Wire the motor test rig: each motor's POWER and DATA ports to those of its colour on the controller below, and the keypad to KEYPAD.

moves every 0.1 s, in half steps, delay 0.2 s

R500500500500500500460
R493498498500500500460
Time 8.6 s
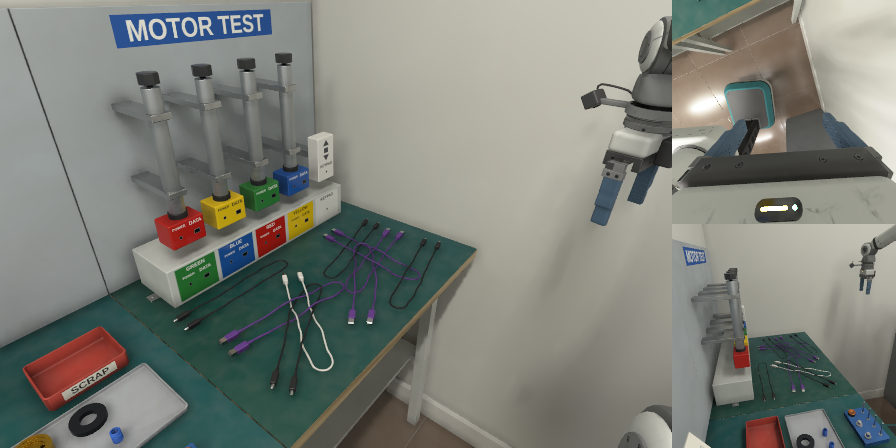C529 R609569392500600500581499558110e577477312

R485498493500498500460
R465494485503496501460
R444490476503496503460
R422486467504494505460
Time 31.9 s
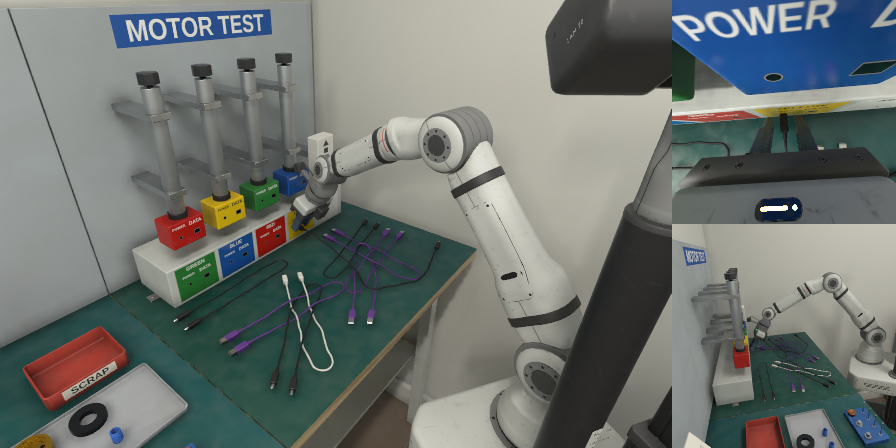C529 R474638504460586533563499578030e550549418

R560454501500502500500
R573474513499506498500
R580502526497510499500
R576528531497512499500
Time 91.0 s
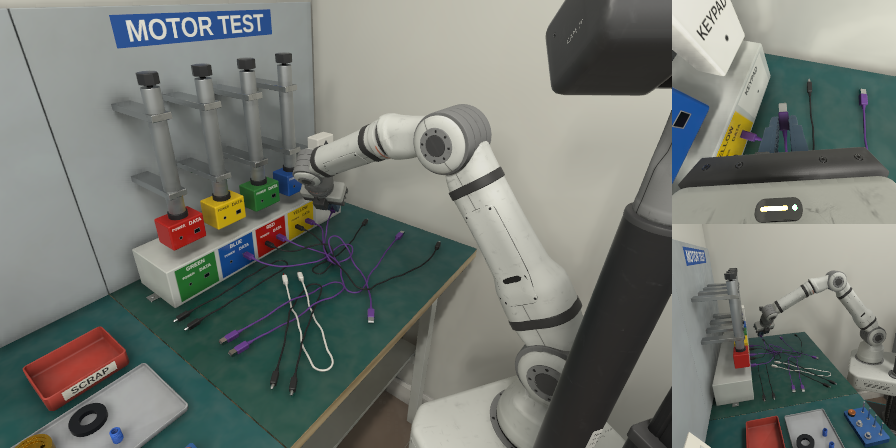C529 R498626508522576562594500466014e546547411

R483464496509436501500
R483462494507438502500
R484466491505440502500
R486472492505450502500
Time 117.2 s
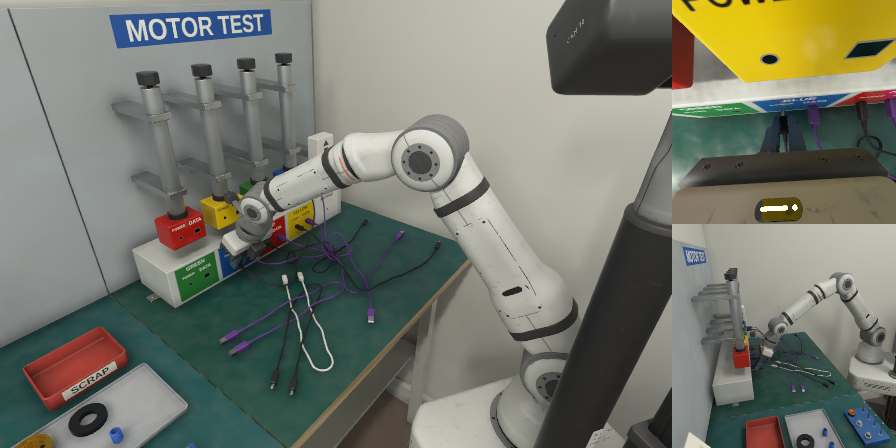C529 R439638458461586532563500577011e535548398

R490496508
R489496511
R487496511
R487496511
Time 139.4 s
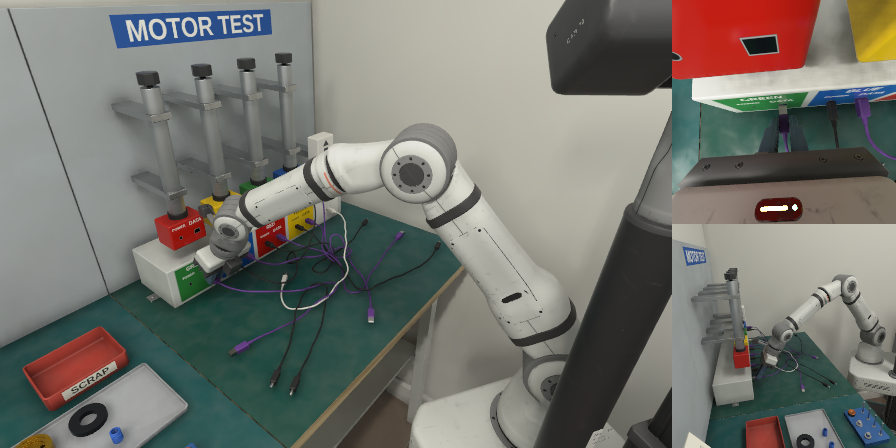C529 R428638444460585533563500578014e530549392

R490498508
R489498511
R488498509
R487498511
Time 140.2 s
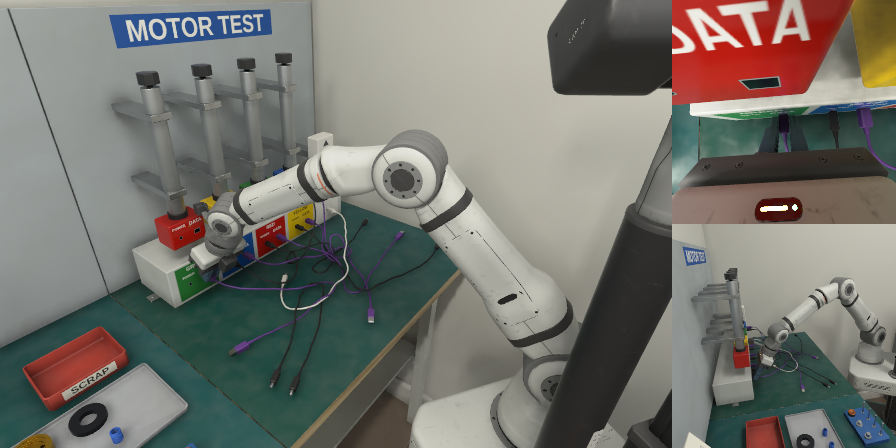C529 R425639446461586532563500577014e527552394

R502498499
hold
hold
R502498499501500502516
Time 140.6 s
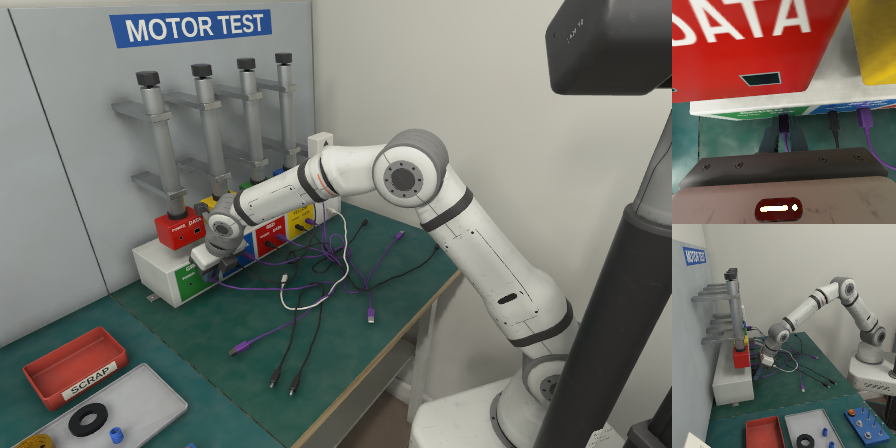C529 R425639446460585533563500577014e528552394

hold
R502496499500500500500
hold
hold
hold
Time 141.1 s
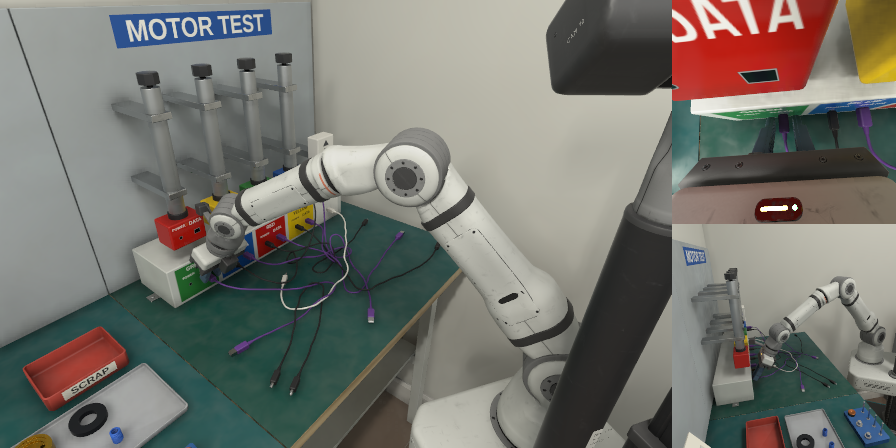C529 R426638446459585533563500577024e528551394

R501500497
R505492496
R512482491500498500500
R522472479500492500500
R531466469500482500500
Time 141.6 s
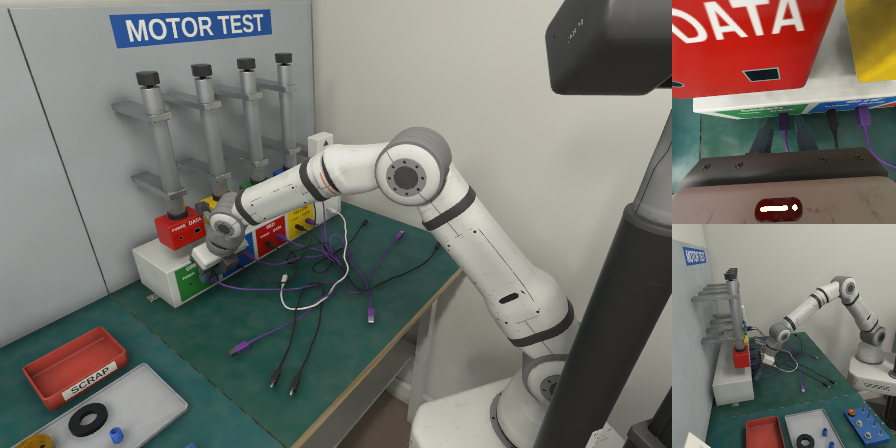C529 R426638446460585533563500577030e528551393

R541470457500468500500
R549480449499454498500
R551488442499444498500
R553492442499440498500
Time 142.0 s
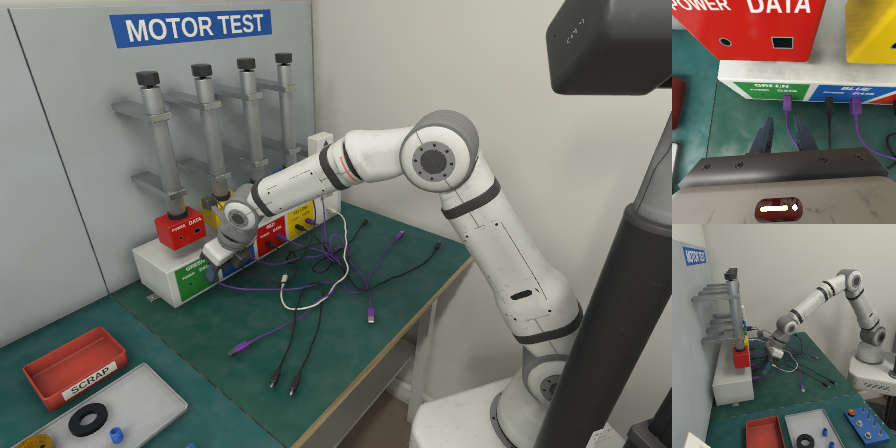C529 R432632439456585528553500585030e536544390

R555494441500438500500
R556492438500436500500
R553492437499436498500
R550494439499436498500
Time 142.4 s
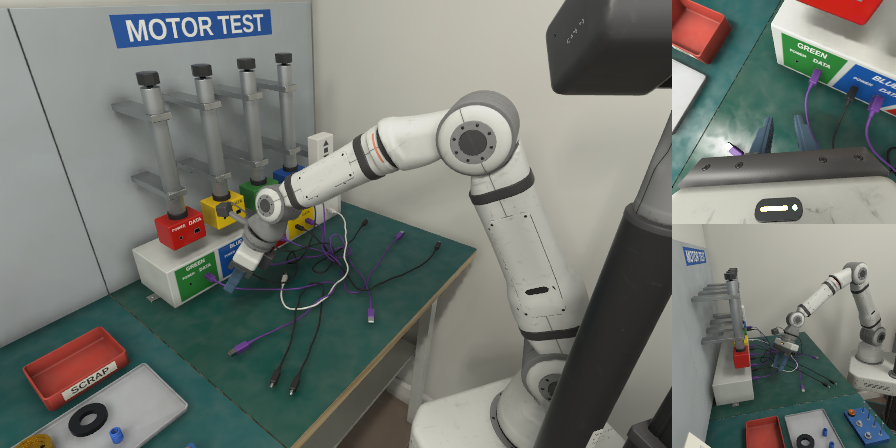C529 R443630427449586508513499599030e548537388

R539498438499436498500
R531498439500438500500
R523500440500438500500
R518502440499438498500
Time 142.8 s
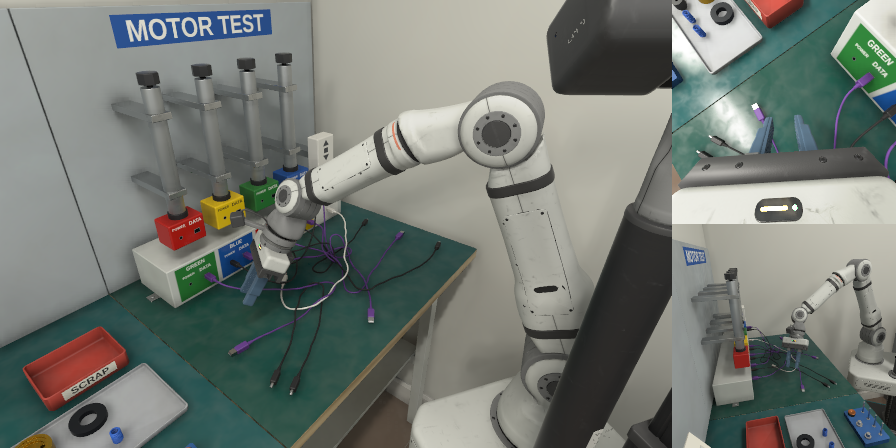C529 R454629413452586482463499593030e555534386

R520504439499436498500
R527508436500436500500
R537510435500438500500
R543512433500440500500
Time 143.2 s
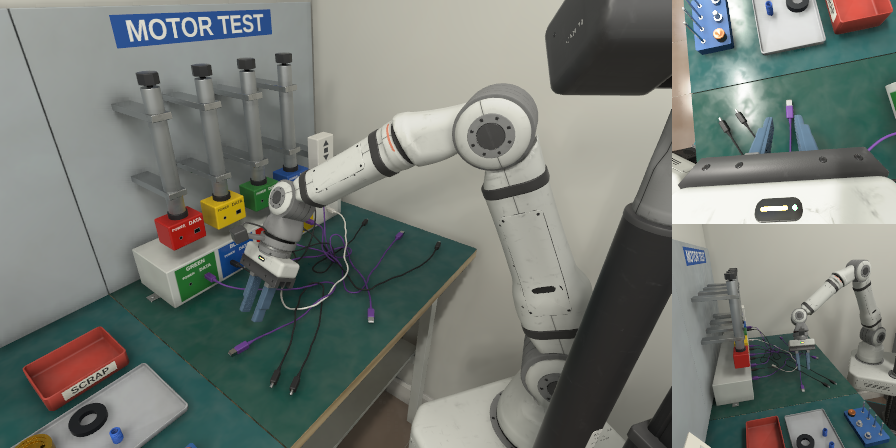C529 R458629402464586465430499571030e553534386

R544514434499440498500
R541516440501444497500
R534526453502456499500
R524532467500470500500
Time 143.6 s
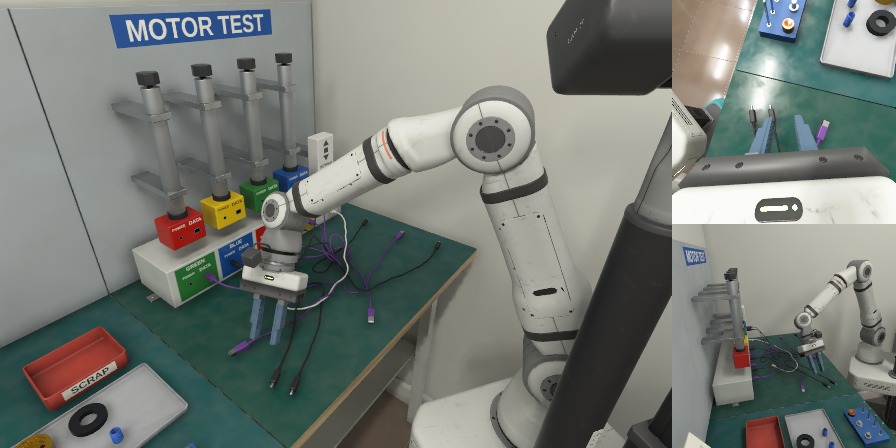C529 R467632388482586453406499534030e551535384

R513530484498484501500
R504524494500494500500
R500514500
hold
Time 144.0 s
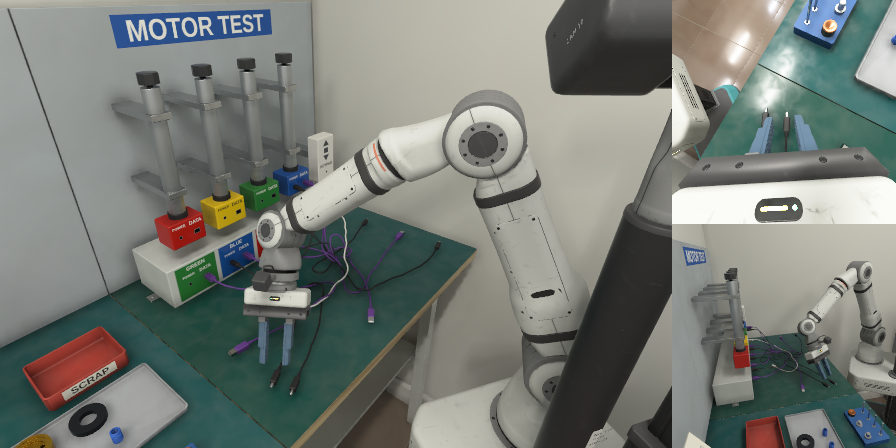C529 R472638380494587451401499510030e548536383

hold
hold
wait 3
R498508501498508501500
R496518501497516499500
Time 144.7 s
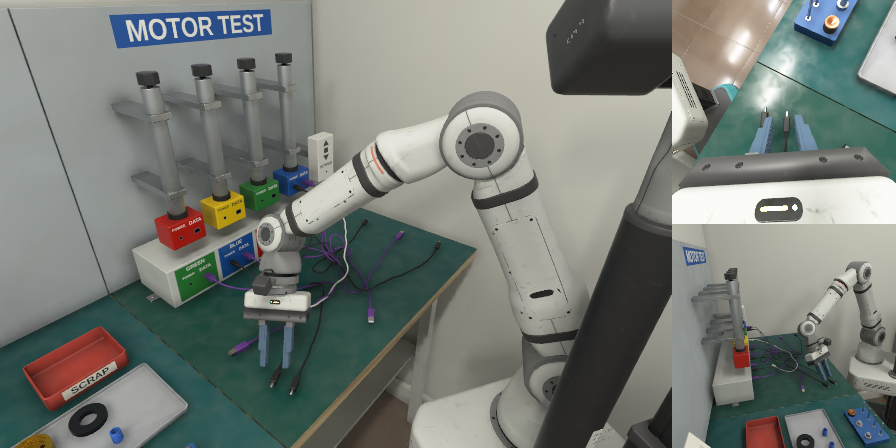C529 R472640380494587451401499510030e547536383

R496530501497518499500
R498536501498514501500
R500532500
R500522500500502500500
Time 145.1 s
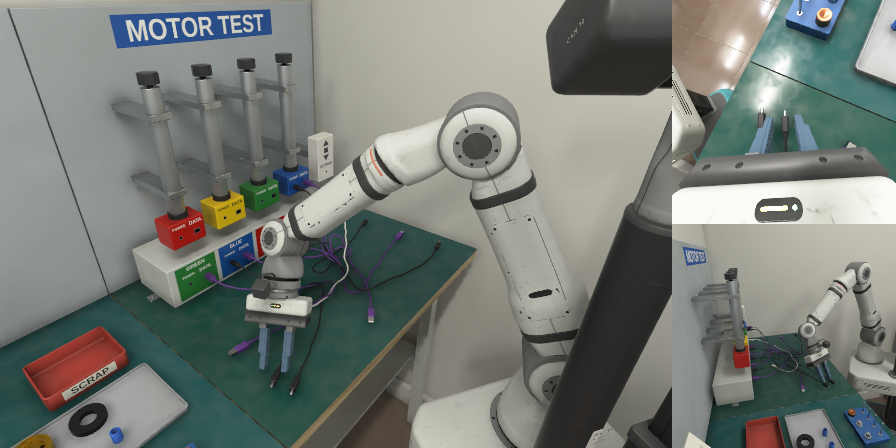C529 R471642380491586450401500517030e547537384

hold
R500502500
R500500500500500500470
hold
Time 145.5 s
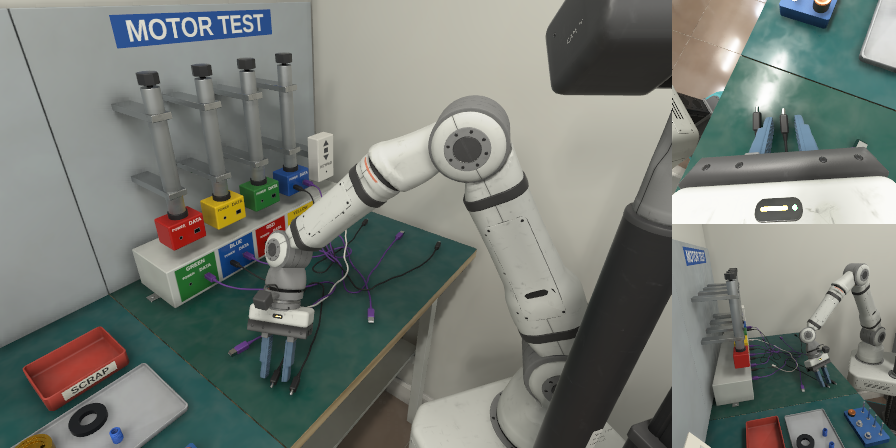C529 R471648380488586450402500522030e545538385

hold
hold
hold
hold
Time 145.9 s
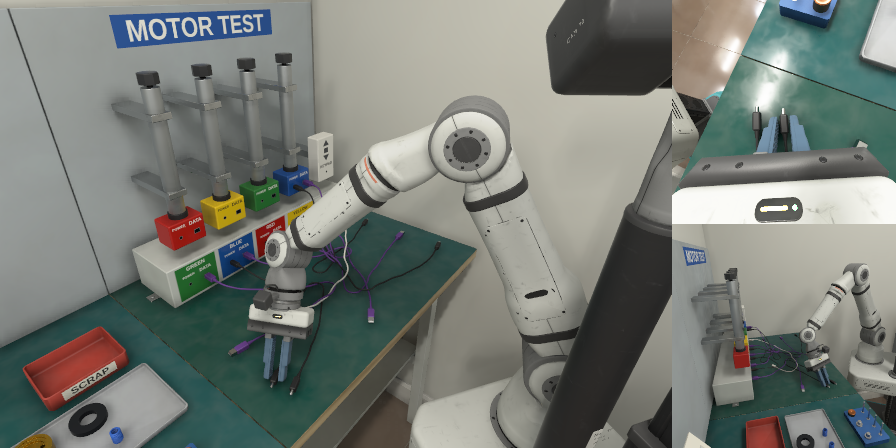C529 R471648380488586450402500522012e544538385

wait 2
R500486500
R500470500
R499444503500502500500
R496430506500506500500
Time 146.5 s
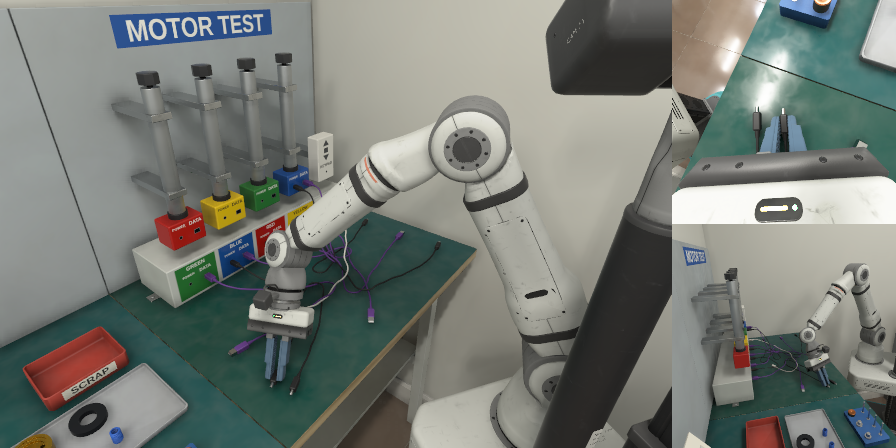C529 R471647380488586450402500522011e545538385

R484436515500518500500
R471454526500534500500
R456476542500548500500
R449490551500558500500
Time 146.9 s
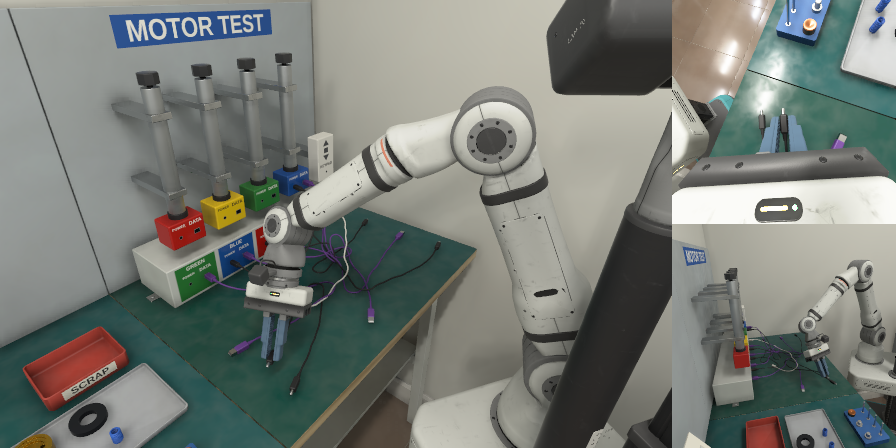C529 R470635382485586451404499528011e551534383

R444500555498564501500
R444500555501566502500
R447500558501566502500
R447498558501564502500
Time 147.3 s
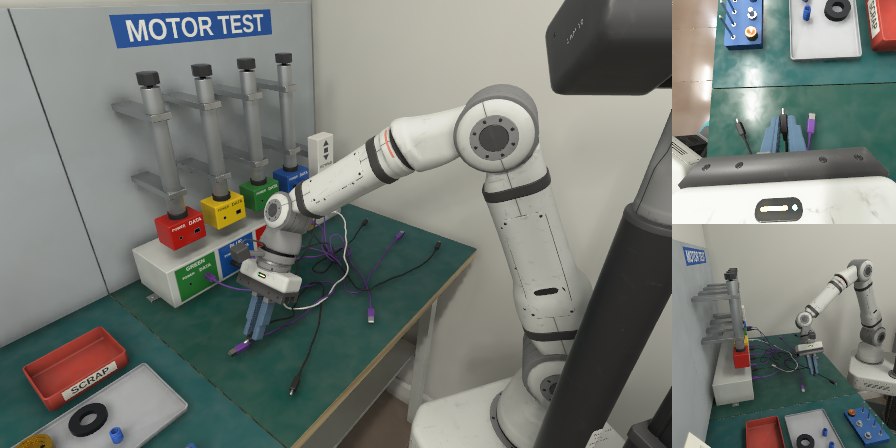C529 R459632392468586460422500563011e552534384

R447498558500564500500
R447498558500564500500
R450498559501566502500
R452500559501566502500
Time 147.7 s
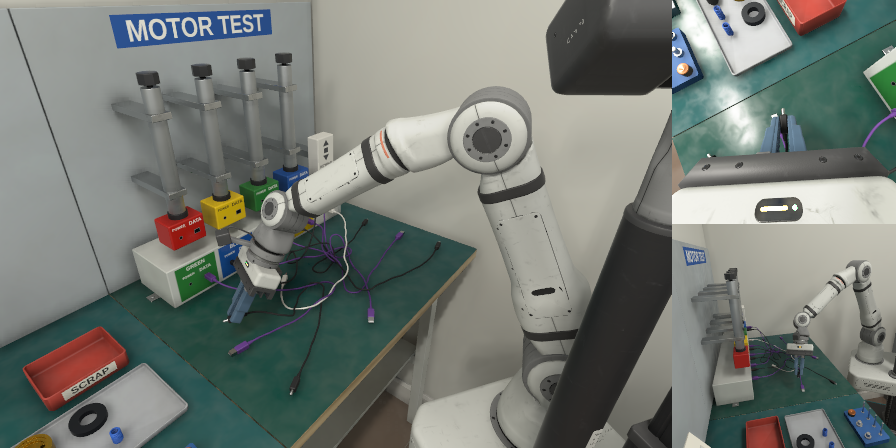C529 R448631404453586479459500591011e550535385

R451498557502564499500
R452500559502564499500
R452498561501566502500
R455500557501566502500
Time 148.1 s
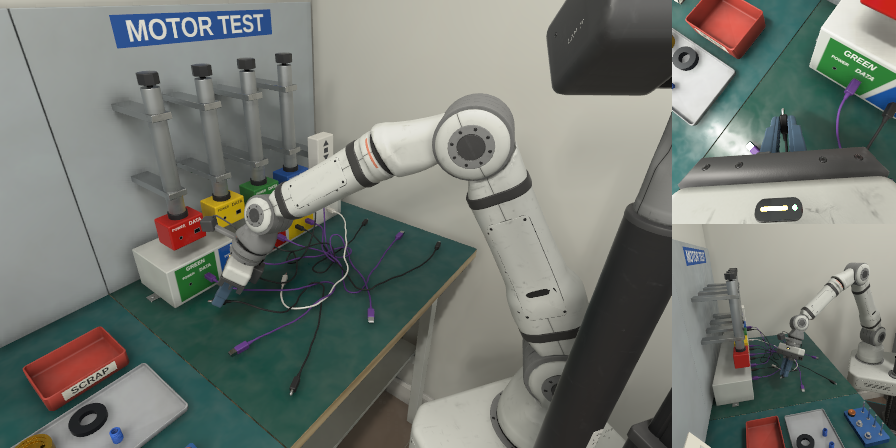C529 R438631416448586503505500600011e545538385

R458504554500560500500
R461512549500552500500
R469522537501536502500
R478532526501520502500
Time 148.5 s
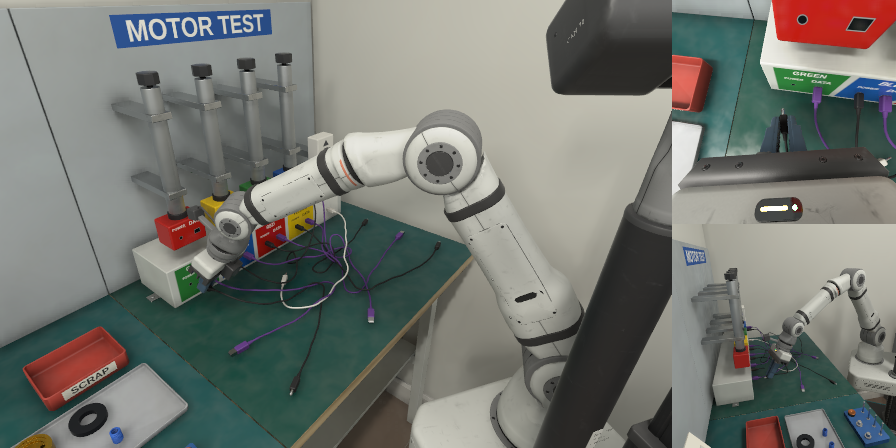C529 R429631427453585524544499590011e535544386

R488530513
R495522508
R497510503
hold
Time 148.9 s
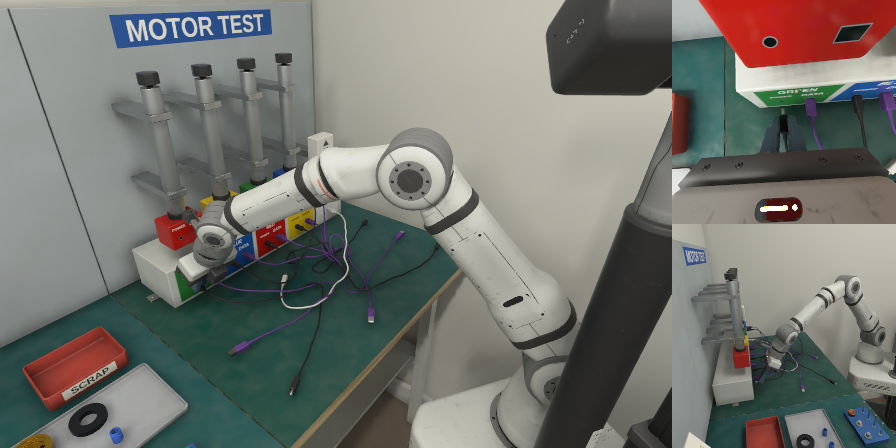C529 R423637434459585533563500577011e528550388

hold
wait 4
R499500503
R495498504
R491500505
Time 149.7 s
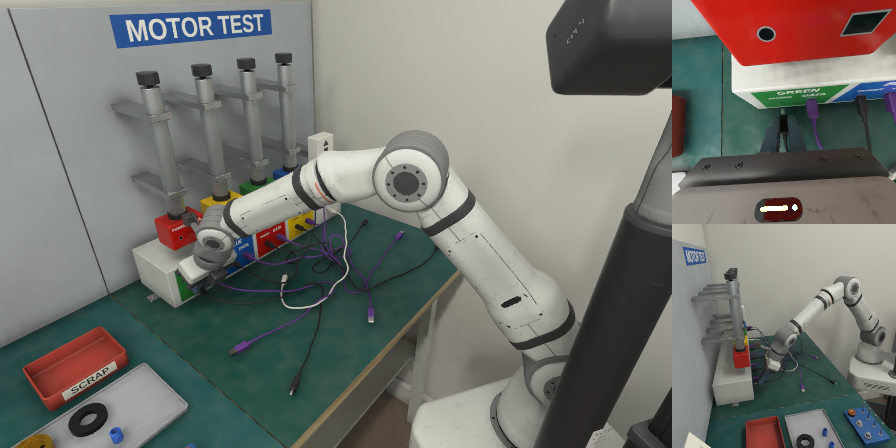C529 R422639435459585533563500578011e527551389

R491500505
R492500507
R490498508
R490500508
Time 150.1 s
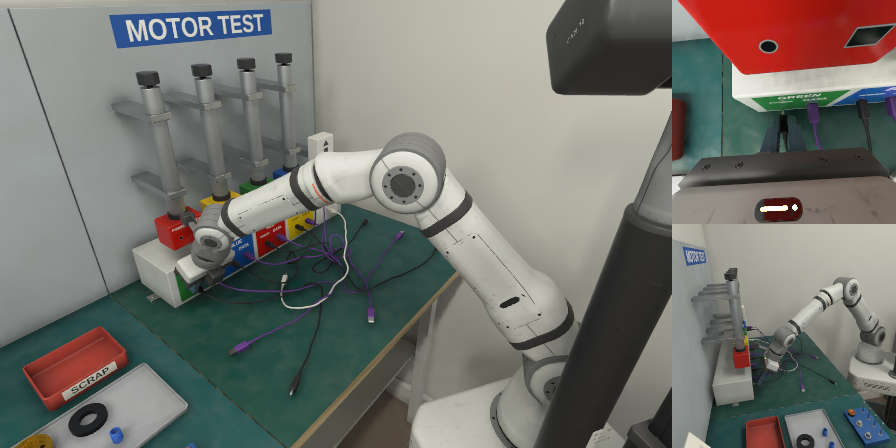C529 R421639436459585533563500578011e526552389

R489496511
R489496511
R488496513
R488498513
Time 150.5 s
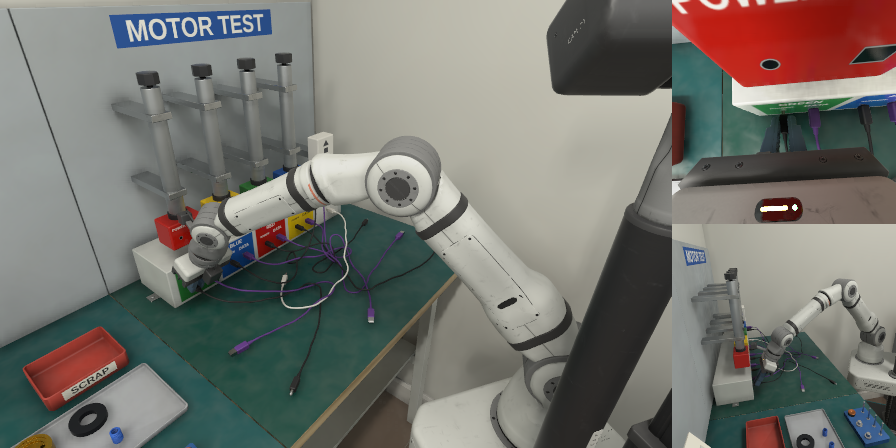C529 R419639437460586533563500578011e524554390

hold
hold
R498496505
R503496501
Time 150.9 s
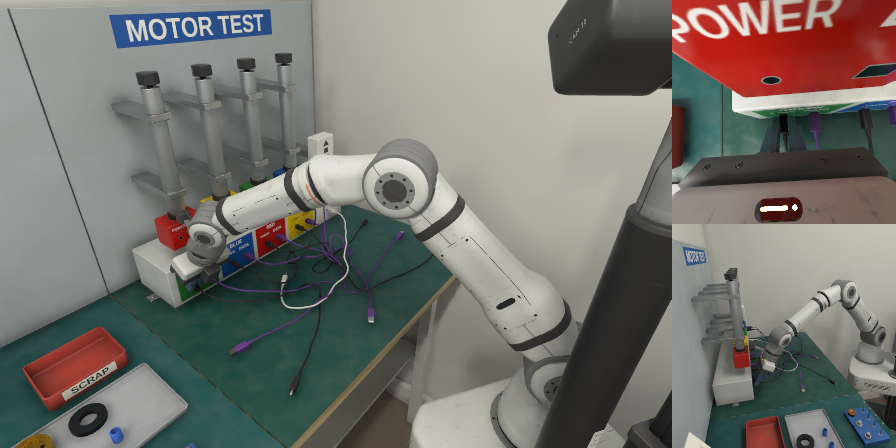C529 R418639438460586532563500578011e523555391

R504496499
hold
hold
R502498499500500500500
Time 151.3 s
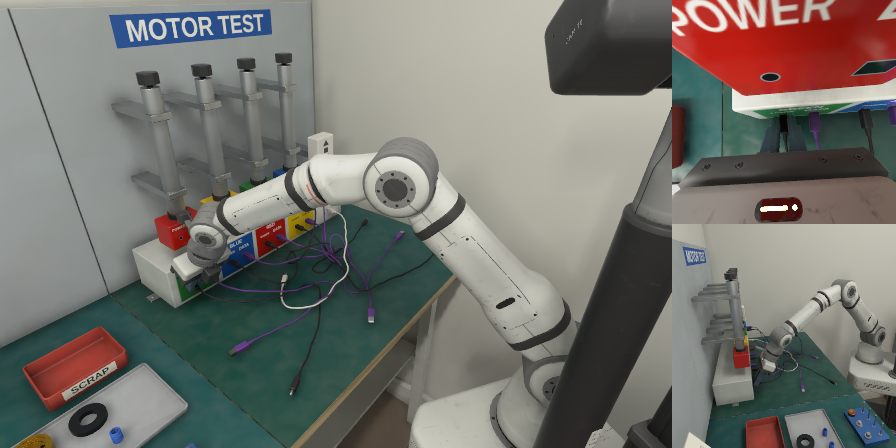C529 R418639438459585533563500578011e524554390

hold
hold
hold
R500498500
hold
hold
hold
R500500500500500500519
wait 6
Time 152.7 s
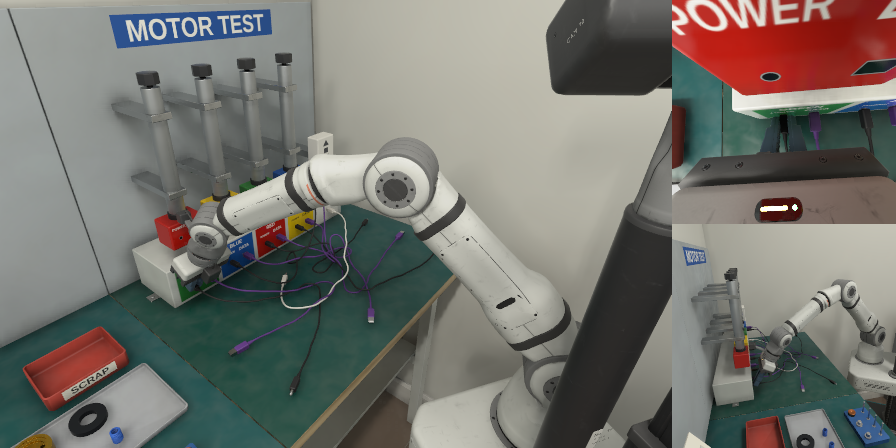C529 R418639438459585533563500578011e524554390

hold
R502496499
R509486495
R518474491500502500500
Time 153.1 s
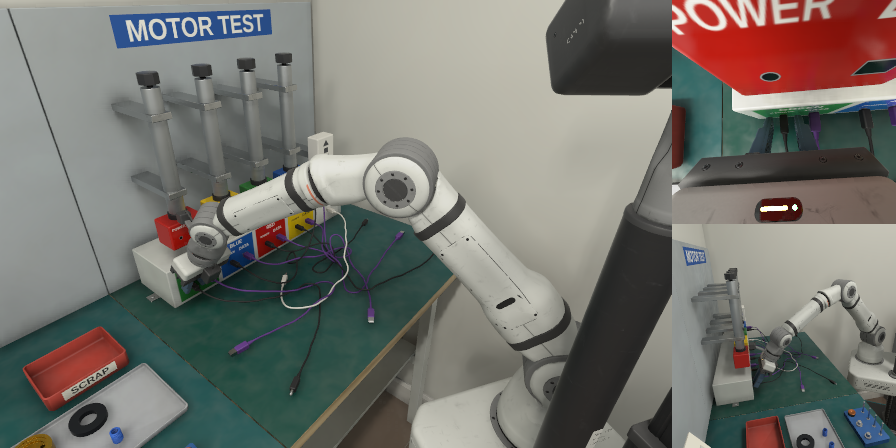C529 R418639438459585533563500578030e524554390

R537460490500508500500
R554450497500518500500
R578448509500530500500
R594454523499540498500
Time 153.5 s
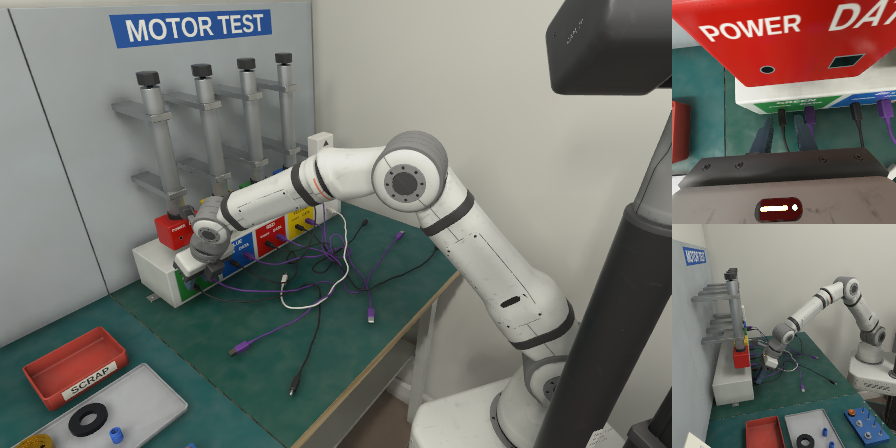C529 R422634436460585534565500576030e528550389

R607468535499548498500
R610484542499552498500
R604502549499556498500
R595516550499558498500
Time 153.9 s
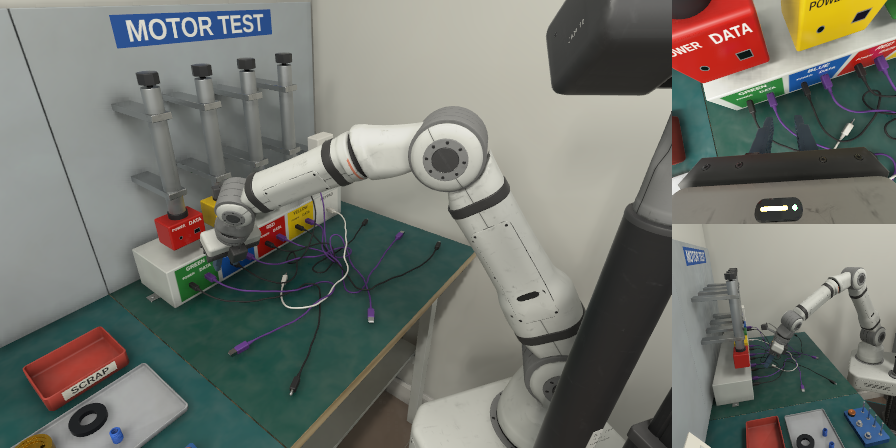C529 R441625440470585543583500556030e540541386

R580530549499560498500
R566540544499558498500
R546550532499546498500
R529550521500530500500
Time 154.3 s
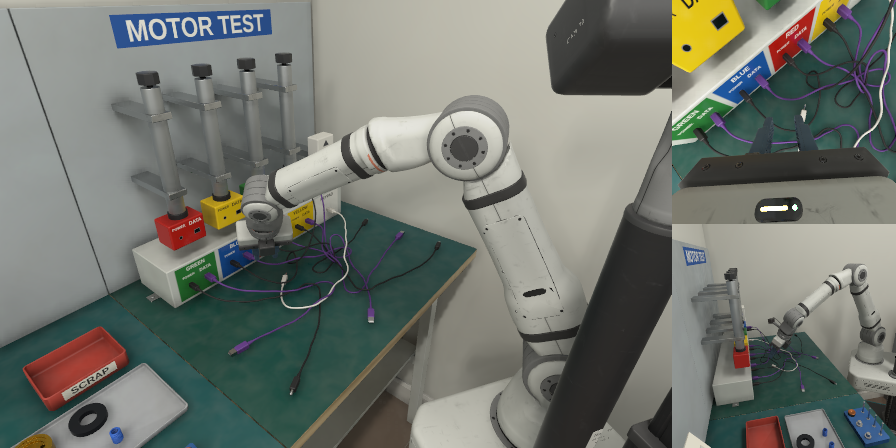C529 R459626449487586550597500524030e544539387

R514542510500514500500
R505528502
R500514500
hold
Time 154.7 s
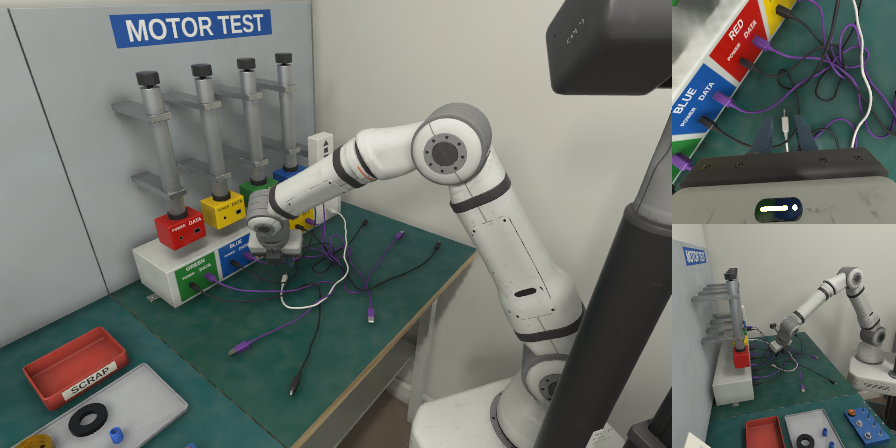C529 R468637455503586551600500494030e540542391

hold
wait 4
R501510504502500499488
R500520506
R500532506503500501500
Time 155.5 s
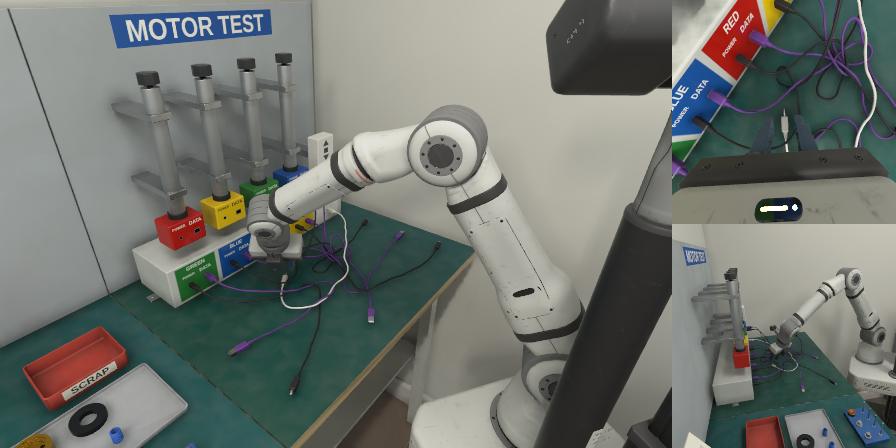C529 R468639455503586551600500494030e539543391

R500538506503500501500
R501530504
R500518500502500499500
hold
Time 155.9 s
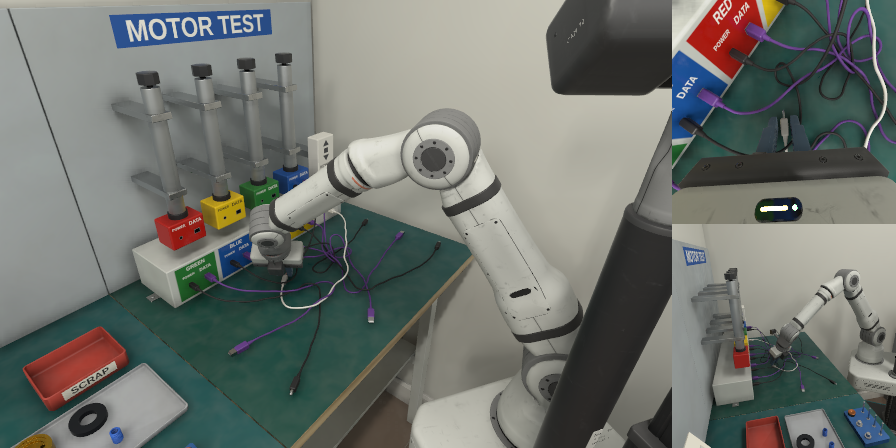C529 R468645457502585552600501494018e537545393

R500504494
R499500492
R498500490
R500500494
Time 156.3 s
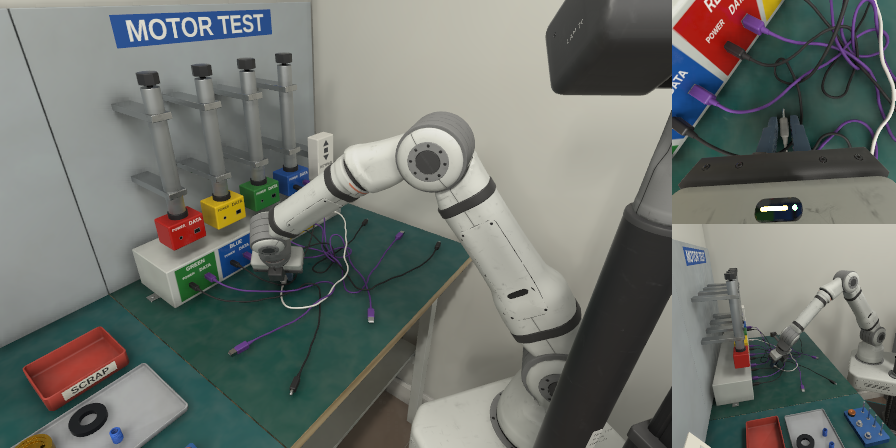C529 R468647456503585553600500494018e536545393

hold
hold
R500498500500500500482
hold
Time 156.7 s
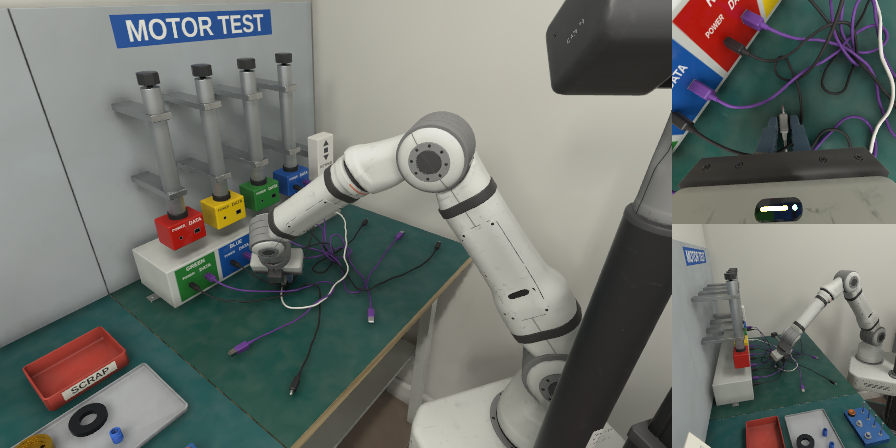C529 R468648455503585553600500494018e536545392

hold
hold
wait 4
R504490500504502500500
R510476505510504498500
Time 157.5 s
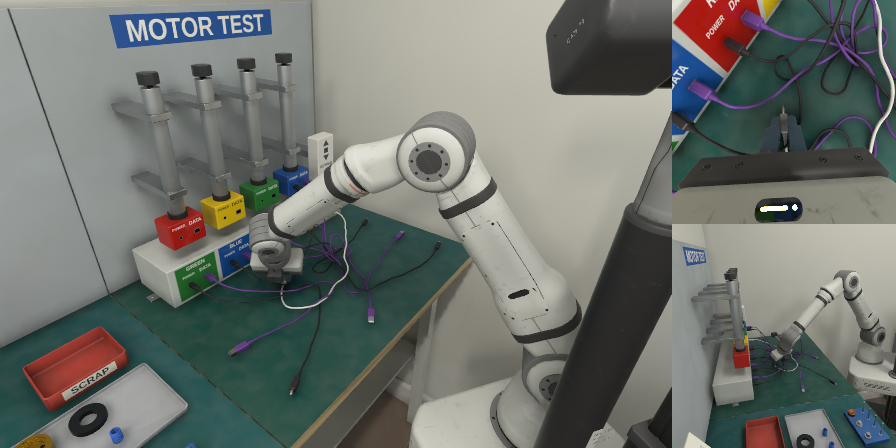C529 R468647455503585553600500494011e536545392

R519454510518508497500
R528438517525512497500
R540432526527514498500
R549434535526516497500
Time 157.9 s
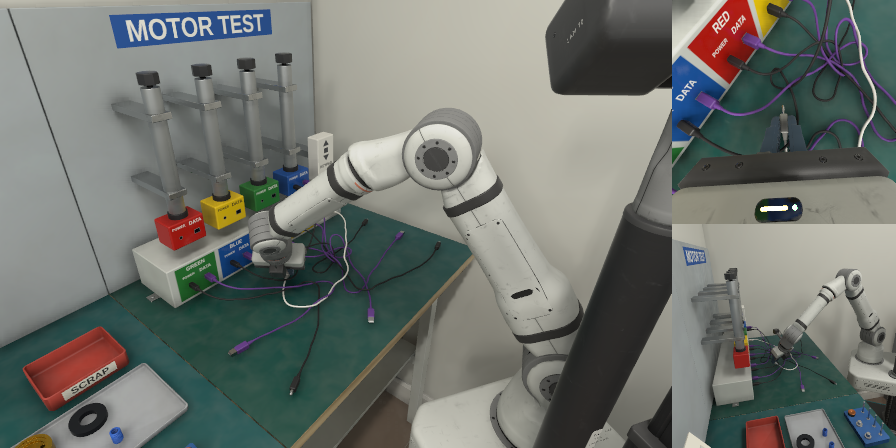C529 R470641457506579561600500490011e538544391

R557440543524518495500
R559442548521518494500
R561446554519514495500
R560448559516508496500
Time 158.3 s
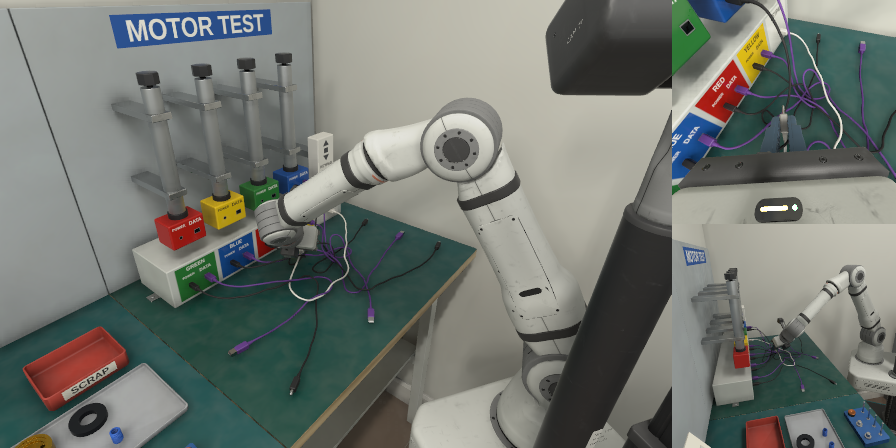C529 R479629463514569572598501480011e543540389

R557454562507496497500
R555456567502486499500
R554458570500480500500
R549460569498478501500
